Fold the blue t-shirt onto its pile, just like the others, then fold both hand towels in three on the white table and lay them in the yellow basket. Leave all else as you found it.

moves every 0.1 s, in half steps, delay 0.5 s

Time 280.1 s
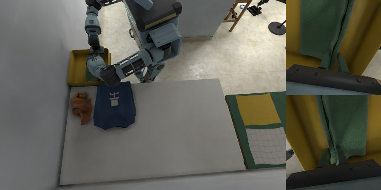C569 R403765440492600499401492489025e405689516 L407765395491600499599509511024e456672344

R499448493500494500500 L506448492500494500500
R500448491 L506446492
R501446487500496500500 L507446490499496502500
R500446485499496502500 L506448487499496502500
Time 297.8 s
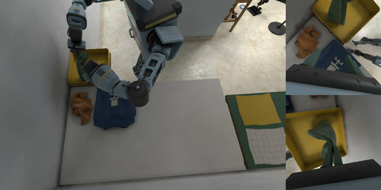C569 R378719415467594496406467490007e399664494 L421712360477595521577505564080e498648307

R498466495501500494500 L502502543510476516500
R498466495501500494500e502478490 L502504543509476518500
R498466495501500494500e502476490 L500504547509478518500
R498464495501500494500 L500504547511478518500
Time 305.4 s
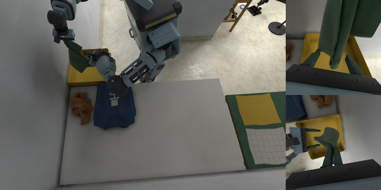C569 R376693411482598498402482490007e401651487 L388736408424563516521500598080e465681333

hold
hold
hold
hold
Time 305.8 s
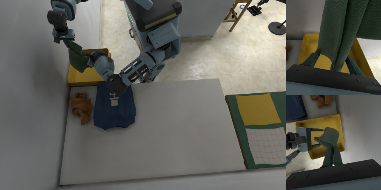C569 R376693411482598498402482490007e400652487 L386738408424563516520500598080e464682335

L500500500500500500460
L500500500500500500460
L500500500500500500460
L500500500500500500460
L500500500500500500460
L500500500500500500490
L500500500500500500491
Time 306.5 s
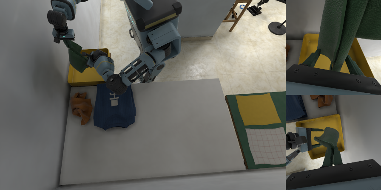C569 R376693411482598498402482490007e400652487 L386738408424563516520500598074e464682335

L500500500500500500495
L500500500500500500495
hold
hold
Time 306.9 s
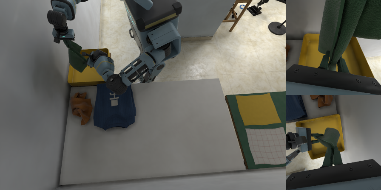C569 R376693411482598498402482490007e400652487 L386738408424563516520500598017e464682335

hold
hold
hold
hold
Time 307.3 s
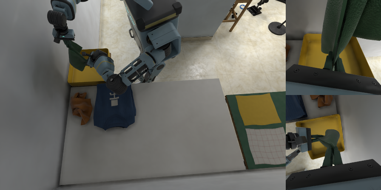C569 R376693411482598498402482490007e400652487 L386738408424563516520500598008e464682335

hold
hold
R499500506 L499500497496504498500
R498502514 L496498494491508496500
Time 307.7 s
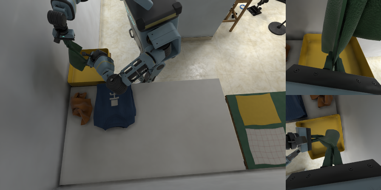C569 R376693411482598498402482490007e400652487 L386738408424563516520500598008e464682335

R497504525500500500500 L493494492487514494500
R496506531499500502500 L493494492484518492500
R496506533 L493494490480518491500
R495508531501500503500 L492494488480518491500
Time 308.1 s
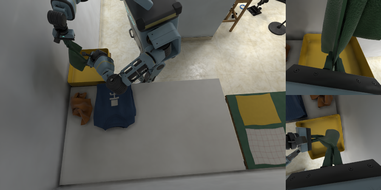C569 R376693411482598498402482490007e400652487 L386738408424563516521500598008e464682335

R495510529501500503500 L492492488480520491500
R496510527499500502500 L492494488480520491500e485450513
R495510529498500504500 L492492490482518492500e486450516
R494512526 L493492492480518491500
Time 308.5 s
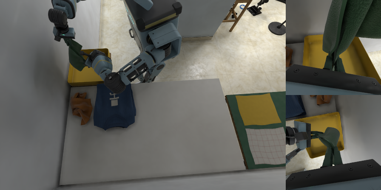C569 R375694416481598498402481490007e400652492 L385737406428568517529508595008e462676335

R495516524501500503500 L493492490480518491500
R496516522501500503500 L493492490480520491500
R497514521 L492492490480520491500
R495514520499500502500e500500524 L491492491480518491500
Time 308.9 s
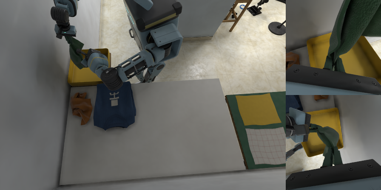C569 R374696422479598498403479490007e399654498 L383736404435575515543519588008e459666337

R496516518498500504500 L492490494482518492500
R494516517500500504500 L493492492479520493500
R495518515 L491488491479520493500
R495522515499500502500 L491490491480520491500
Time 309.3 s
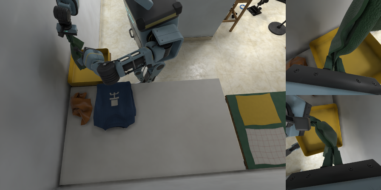C569 R373699427476597498403476490007e399656504 L381734402442581513555527579008e457658341

R496524514498500504500 L491492491480518491500
R496524514500500504500 L491490491480518491500
R496526514500500504500 L493490492480520491500
R494528513 L491488491482520492500
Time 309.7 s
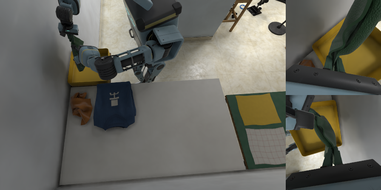C569 R372702431474597497404474490007e399656509 L379732400449586508567534566008e455652345

R495530511498500504500 L490490493482520492500
R495532511 L490488493480518491500
R495532511500500504500 L492488494480518491500
R496534509 L490488493479518493500
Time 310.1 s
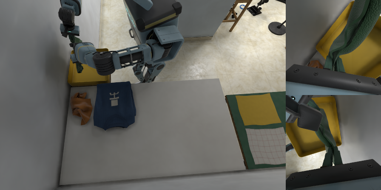C569 R371707434472596497405472490007e399659512 L378730398456590501578537551008e453649349

R497536507500500504500 L490488493479520493500
R495536506 L490488493482518492500
R496530505 L492490494485514493500
R497520503499500502500 L493494497489512495500
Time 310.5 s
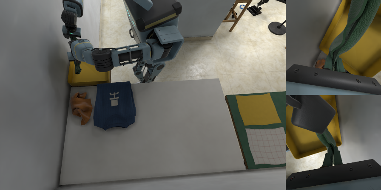C569 R370713437470595496405469490007e400662515 L376728397462592494586538534008e451648354

R498510504 L496496498
L499498497498502499500
hold
R500502500
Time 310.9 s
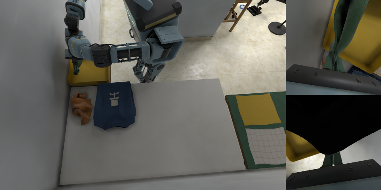C569 R369722439467594497406467490007e400667517 L373725395467593485592535515008e449647360

hold
hold
hold
hold
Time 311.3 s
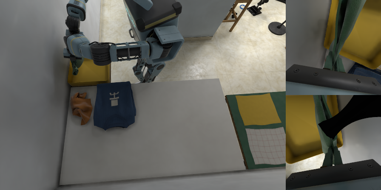C569 R369724439467594496406466490007e401668517 L373724395468593483593534510008e449647361

hold
R497502501501500503500 L498504499
R493504501500500504500 L496512500497500501500
R489508499500500504500 L493522501497498501500
R486508498501500507500 L490526502497496501500e495514520
R486508496500500509500 L488528501e495516520
R486506496500500509500 L488526501498498504500
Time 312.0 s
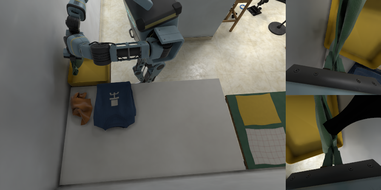C569 R369724439466594496407466490007e401668517 L372724395468593483593534510008e449647362

R486510498501500507500 L491530500497496503500
R486508496498500508500 L489528499
R490506498499500506500 L491522500497498501500
R494506499500502504500 L493516501
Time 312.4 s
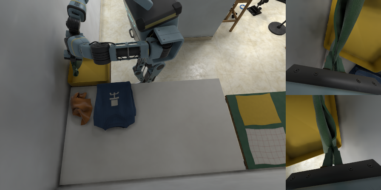C569 R366726439462592496408461490007e401668516 L370729395467592480593535512008e447651365

R496502500 L496506500499500502500
R498500499499500502500
hold
hold
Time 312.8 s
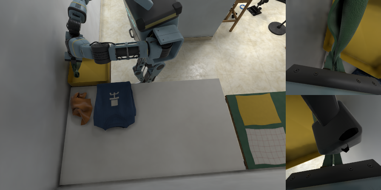C569 R364727438457590496410457490007e401669516 L368735394467592478592537514008e446654368

hold
hold
hold
hold
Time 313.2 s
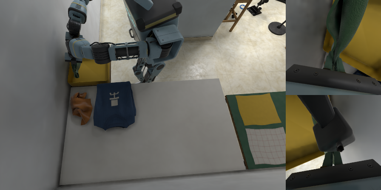C569 R363728438456590496411456491007e401670516 L368736394466591477592537514008e446656369

hold
R501508498 L500506500
R502518496 L500512496
R503528495e500506491 L501518494501500503500
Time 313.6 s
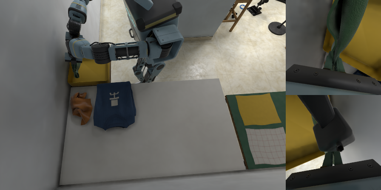C569 R363728438456590496411456490007e401670516 L368736395466591477592537514008e446656369

R503532493 L502520492
R503532493 L502522492
R504534495 L503524493502500501500
R505530498 L504522495501500503500
R509528500 L505522498501500503500
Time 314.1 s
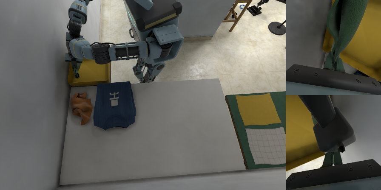C569 R363731438456590496411456491007e401671515 L368738394466591477592538514008e446658369

R514528502498500499500 L509520500504500502500
R519526502 L515520500504500502500
R525524503 L522520501503500503500
R530522503501500498500 L528520502
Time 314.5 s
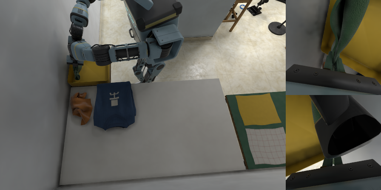C569 R364737436456590496411456491007e401674513 L368742393465591478591538515008e446660368

R531522504 L529518500502498501500e506504478
R530522503 L528518502504498502500e506512472
R530524503 L526520501e506512477
R527522504501500498500 L524520500504500502500
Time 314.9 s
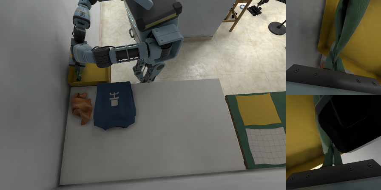C569 R367743437457590495410456491007e402678514 L371748393464591480590540516008e447661365

R525520503 L522516501
R527526504502500496500 L523520502503500499500
R528526502 L523522502503498499500
R526524501499500497500 L522520499503498499500
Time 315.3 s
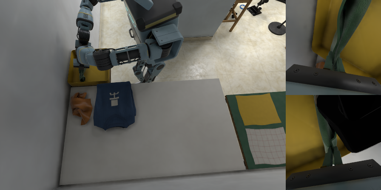C569 R373748437458590495410457491007e402680514 L376751393463591481590540517008e448662362

R528524502499500497500 L522520499504500500500
R527524504502500496500e502508496 L522520501
R525524503502500496500 L522522501503498499500
R523524502 L520522500503498499500e507520485
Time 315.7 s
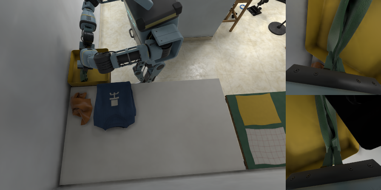C569 R379753438459591496409459490007e403684514 L382756393463591483590540518008e449664358

R523526502500500496500 L520520500503498499500e511528481
R523528502501500494500 L520522500503498499500e510526483
R523526502501500494500 L518522499504498500500
R524530505503500495500 L520526500
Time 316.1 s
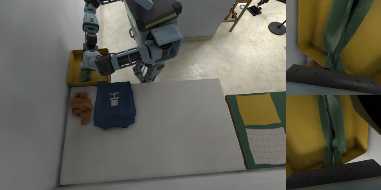C569 R385759438461592496408461490007e404686514 L387761394463592485590539520008e450666356

R521528503503500495500 L516522499503498499500
R521528503 L515522500503498497500
R518526504502502496500 L513520500503498497500
R512518503500502496500 L510514498
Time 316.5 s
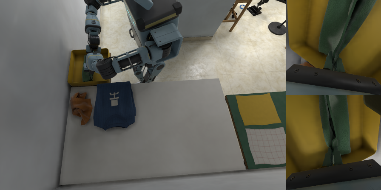C569 R389763438464593496407464490007e405688514 L390765394464592486590539522008e451670353

R504510502 L505508498
hold
R502504501503500499500 L501504498
hold
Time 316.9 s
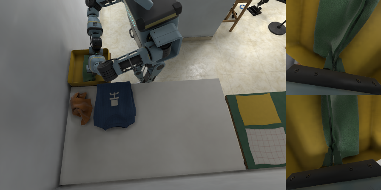C569 R394769438467594496406467490007e406692513 L394770394465593488590537523008e452674352

R501504503
hold
R501504503502500496500 L503502499502500496500
R507502503502500492500 L507498499503502493500
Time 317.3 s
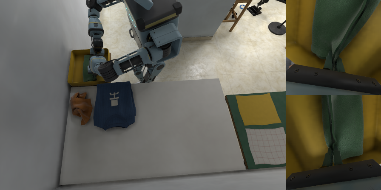C569 R396771439468595496406468491007e407693513 L395772394465593488590537524008e452675352

R512498503502500490500 L511496501505506489500
R516498503503500488500 L515496500505508489500
R516496503502500486500 L517494501506508487500
R514496502502500486500 L517494501504508486500
